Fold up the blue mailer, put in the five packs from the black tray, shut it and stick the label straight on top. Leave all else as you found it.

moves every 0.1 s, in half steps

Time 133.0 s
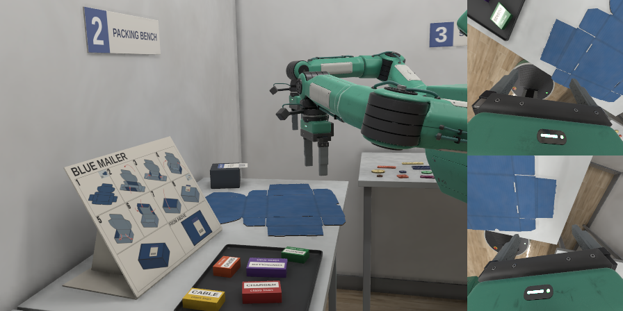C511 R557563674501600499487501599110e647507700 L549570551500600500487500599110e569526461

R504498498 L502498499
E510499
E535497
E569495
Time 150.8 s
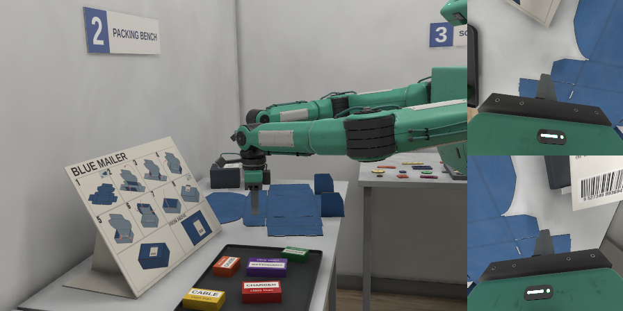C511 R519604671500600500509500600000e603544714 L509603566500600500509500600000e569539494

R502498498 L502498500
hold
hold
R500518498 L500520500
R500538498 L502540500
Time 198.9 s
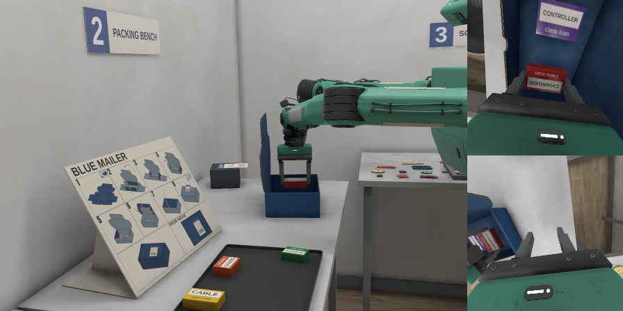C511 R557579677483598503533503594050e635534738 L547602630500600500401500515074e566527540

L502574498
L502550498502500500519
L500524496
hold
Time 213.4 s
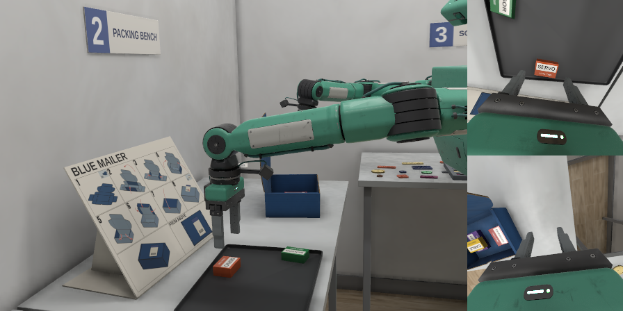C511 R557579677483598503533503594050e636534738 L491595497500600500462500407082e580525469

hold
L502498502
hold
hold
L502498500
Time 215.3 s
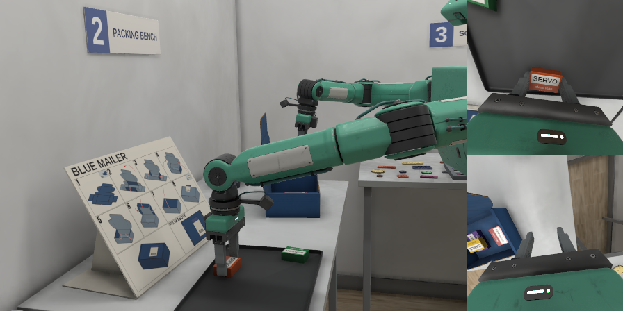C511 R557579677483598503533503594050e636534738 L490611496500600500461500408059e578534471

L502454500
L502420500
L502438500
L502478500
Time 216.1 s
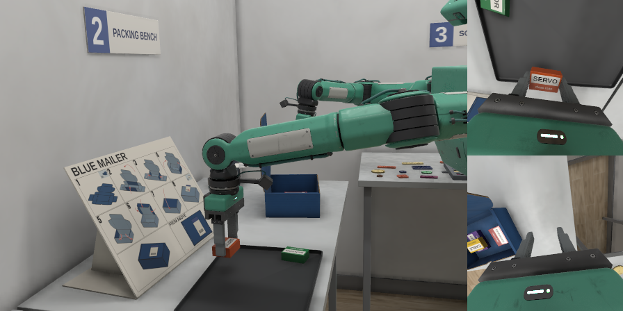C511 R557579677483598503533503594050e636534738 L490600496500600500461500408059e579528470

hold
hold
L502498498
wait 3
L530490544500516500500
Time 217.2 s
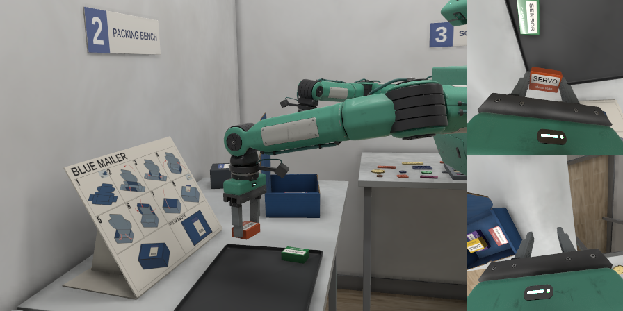C511 R557579677483598503533503594050e636534738 L504596517499600499438499422059e581523467

L566482606502542498500
L568482604502540498500
L568482606500540500500
L568480608500542500500
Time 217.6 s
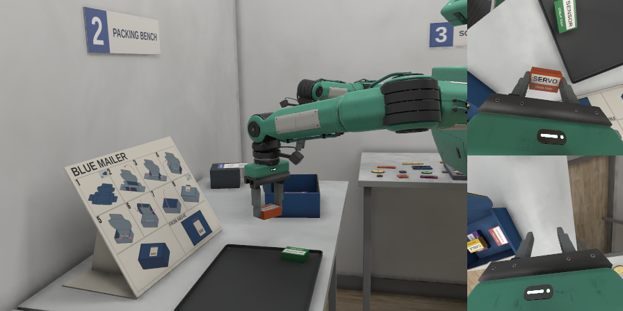C511 R557579677483598503533503594050e636534738 L518593540499600500417499444059e579521470

L568480606500542498500e476484546
L568482604500540498500e476484550
L566482604502538500500e476488552
L562484604502538500500e474492560
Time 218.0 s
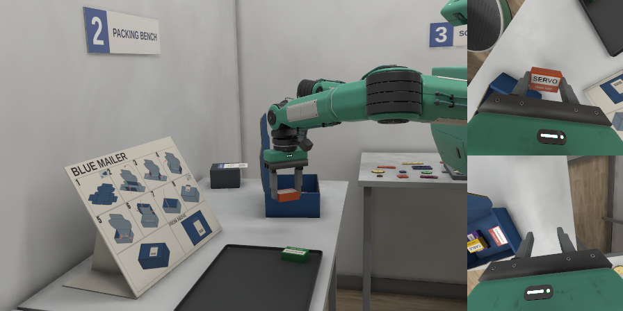C511 R557579677483598503533503594050e636534738 L533589562500600500404500472059e575517480

L554486608500534500500e470494576
L540490610500528500500e470498586
L524494608500522500500e472502594
L518496610502518500500e476502598
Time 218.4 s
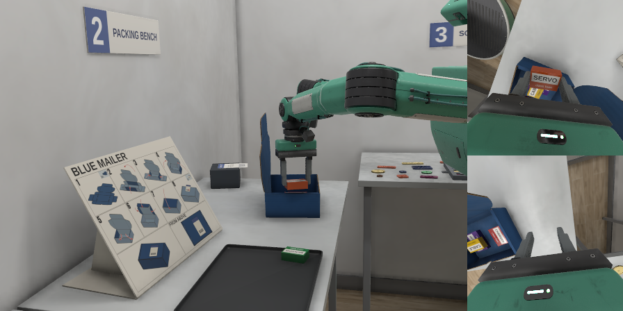C511 R557579677483598503533503594050e636534738 L541587586500600499400500494059e569516498

L514496610502516500500
L514496608502516500500
L514498608500516500500
L514498608500516502500
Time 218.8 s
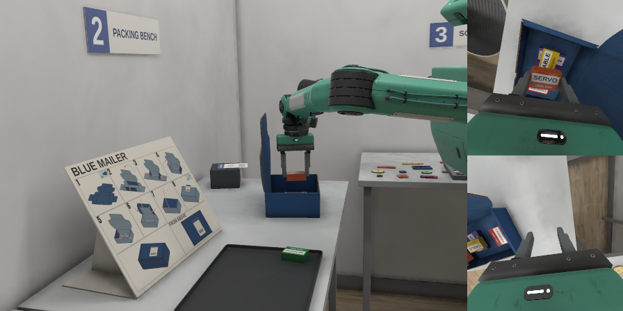C511 R557579677483598503533503594050e636534738 L544587611501600499400501506059e566517521

L514500602502514502500
L510514578502510502500
L506534550502508500500
L504560522
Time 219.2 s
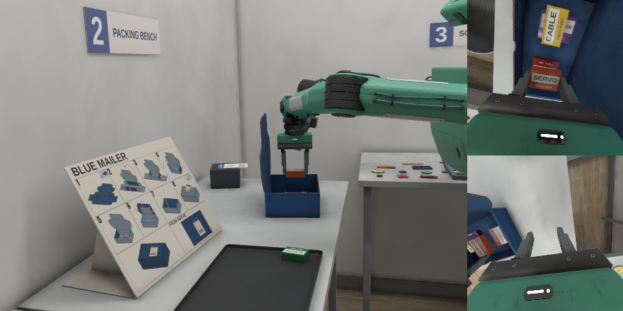C511 R557579678483598503533503594050e635534738 L546591629500600500401500515059e566521538

L502578504
L502568498500500502500
L502546498500500502519
L502520498
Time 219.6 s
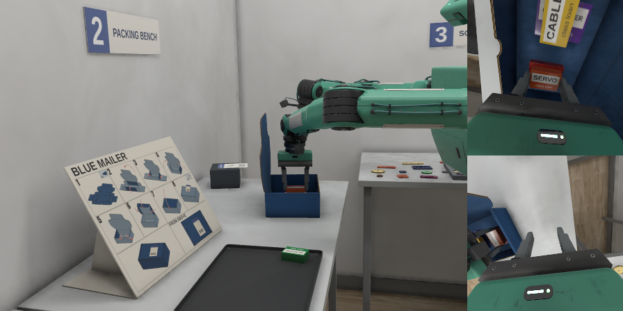C511 R557579677483598503533503594050e635534738 L547605630500600500401500515065e566529540

hold
hold
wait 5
L500498496
hold
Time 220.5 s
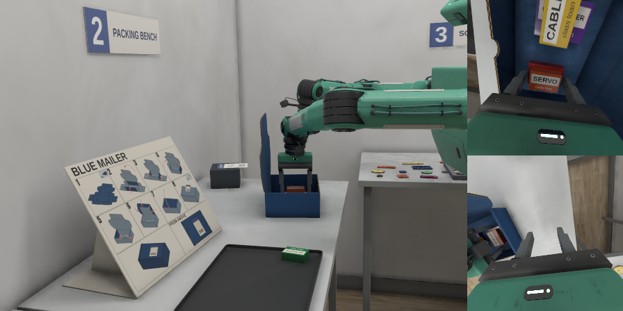C511 R557579677483598503533503594050e635534738 L546606629500600500401500515078e566530540

hold
hold
L502448498
L502400496
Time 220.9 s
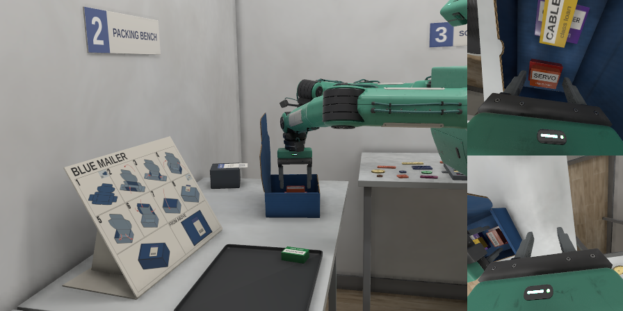C511 R557579677483598503533503594050e635534738 L546602629500600500401500515078e566527540

L500402478500502500500
L498434452500504500500
L492468412500506500500e496472420
L488490380500506500500e498482390
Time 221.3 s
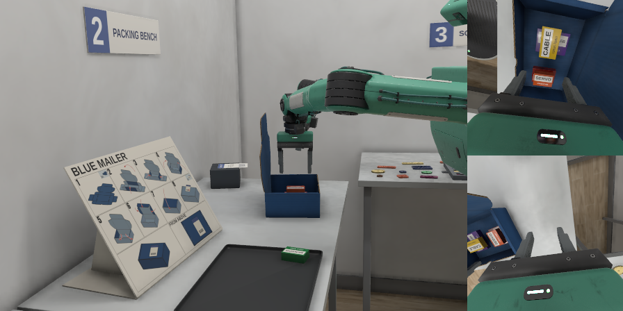C511 R557579678483598503533503594050e635534738 L545587619500600500402499518078e566518528

L485500366500508500500
L485500366500508498500
L487500366500508498500
L487502366498510500500
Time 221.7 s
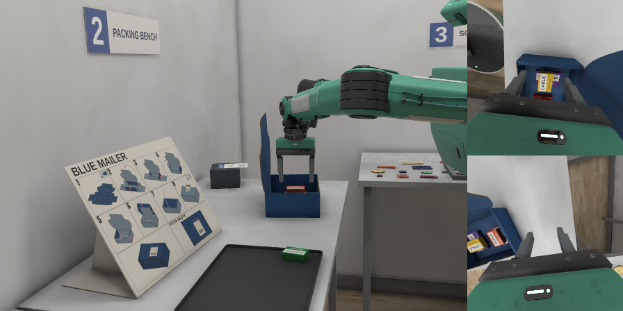C511 R557579677483598503533503594050e636534738 L542587587500600501403500524078e568517501

L485504364498512500500
L483506364500512500500e538506394
L483510366500514500500e544506398
L481512366498516500500e548510404
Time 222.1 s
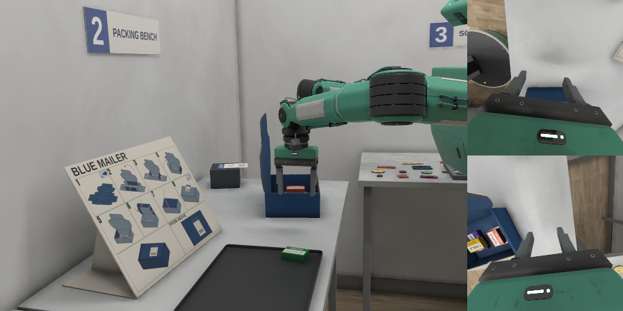C511 R557579677483598503533503594050e636534738 L538589558500600501406499534078e576518477

L481514368498518500500e550518412
L481514366498518500500e552516420
L481514366500518500500e556514424
L481512368500518500500e556514432
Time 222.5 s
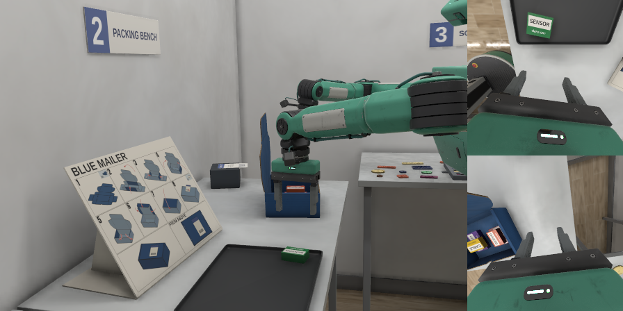C511 R557579677483598503533503594050e636534738 L533592529500600501412499547078e588521458

L481512368498518500500e554516440
L483512376498518500500e550512450
L492508422
L498502472
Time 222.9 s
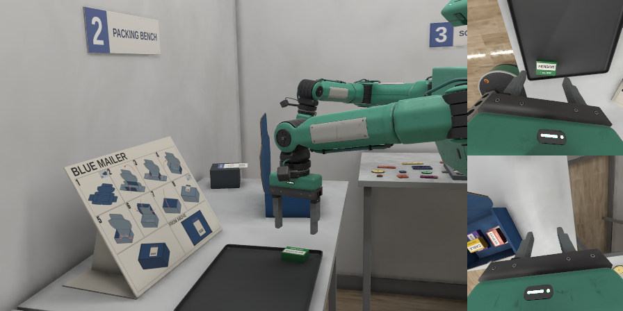C511 R557579677483598503533503594050e636535738 L530595508500600501417500555078e599524447

hold
hold
hold
hold
L502498502
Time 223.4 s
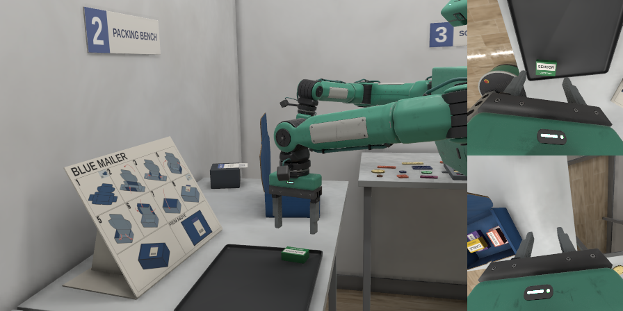C511 R557579677483598503533503594050e635534738 L530595508500600500417500555078e599524447

L502498504
hold
hold
hold
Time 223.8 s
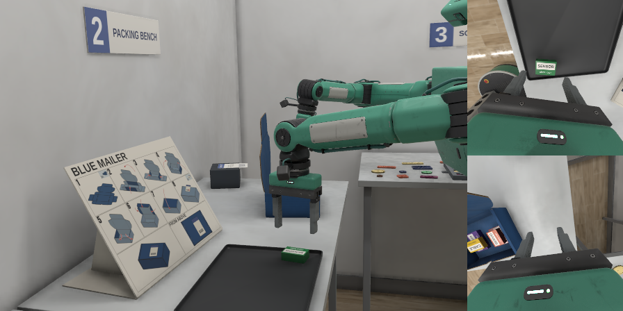C511 R557579677483598503533503594050e635534738 L530595509500600500417500555078e599524447

L502538502500488500500
L502576502500478500500
L504580500500482500500
L502558500
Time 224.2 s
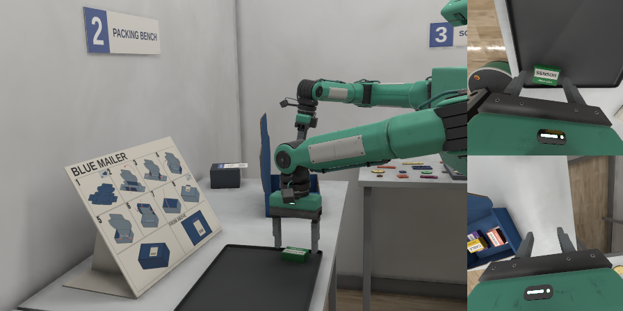C511 R557579677483598503533503594050e636534738 L530609509500600500411500546078e597529448

L502528500
L502508500
hold
L502498498500500500460
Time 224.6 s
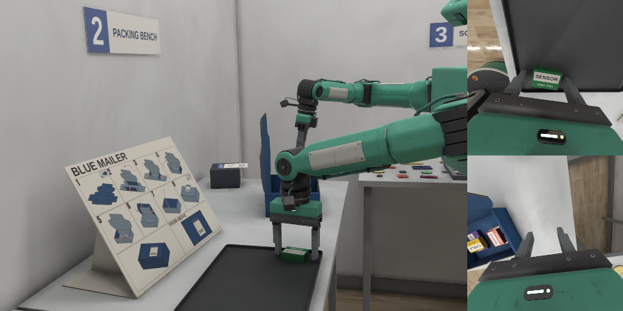C511 R557579677483598503533503594050e636534738 L530611509500600500411500546078e597530448

L502498498500500500460
L502498500500500500460
hold
hold
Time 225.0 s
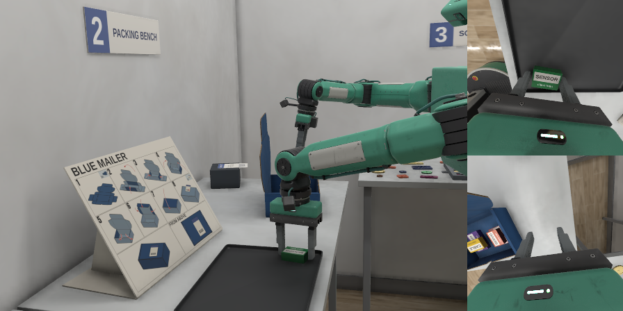C511 R557579677483598503533503594050e636534738 L530611509500600500411500546054e597530448

L502498500500500500460
L502498500500500500490
L502498500500500500490
L502498500500500500490
hold
L502490500
L502454500
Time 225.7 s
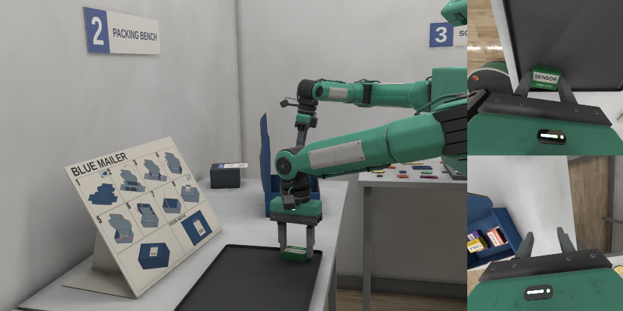C511 R557579677483598503533503594050e636534738 L530610509500600500411500546053e597530448

L502422500
L502440500e502474500
L502476500
hold
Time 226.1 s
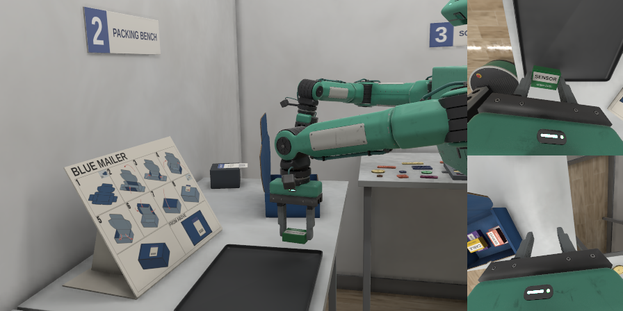C511 R557579677483598503533503594050e636534738 L530600509500600500411500545053e598525447

hold
hold
hold
L508488552500494500500
L516478606500490500500
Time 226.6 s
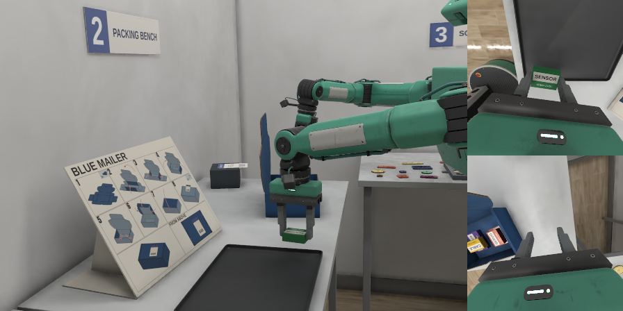C511 R557579677483598503533503594050e636534738 L531599513500600500410500544053e596525449

L521474628500488500500
L521474628500486500500e442482568
L521474624500486500500e444480572
L521474624502486500500e446482578
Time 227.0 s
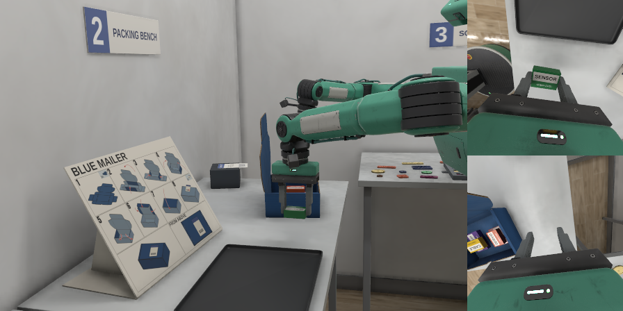C511 R557579677483598503533503594050e635534738 L535594541500600499406500535053e584522463

L521474624502486500500
L520474624500488500500
L518476624500488500500
L516482620502488502500
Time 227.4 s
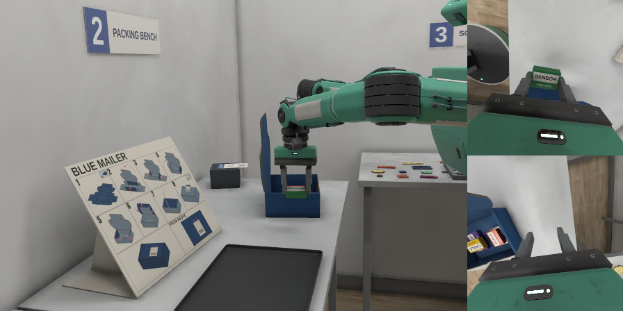C511 R557579677483598503533503594050e636534738 L538589564500600499404501527053e573518483

L514488616502488502500e466490598
L512494612502490500500
L510500602502492500500
L508510586500492500500
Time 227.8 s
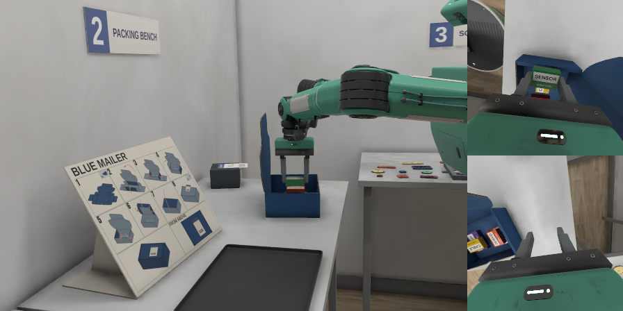C511 R557579678483598503533503594050e636534738 L541588592500600500402500518053e567517504

L506536554
L504562522502498502500
L502560504
L502544498502500500520
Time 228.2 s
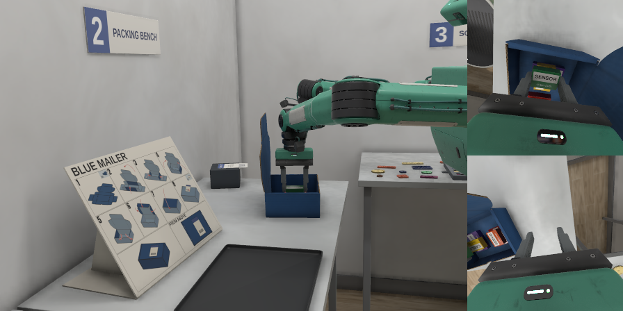C511 R557579678483598503533503594050e635534738 L542597600500600500401500515053e565524512

L502522498500500500500
hold
hold
hold
hold
